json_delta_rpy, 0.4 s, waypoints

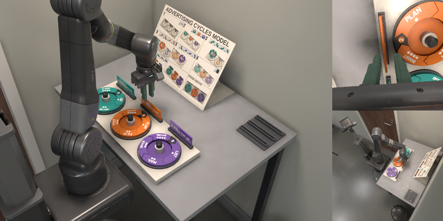R 415 113 120, 0 0 -100, -100 0 0, 22. Base. Camera -210 -767 1040, 46 57 -68, 77 -63 0

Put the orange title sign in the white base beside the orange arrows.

{"arm": {"position": {"x": -31.7, "y": 0.0, "z": 87.2}}}
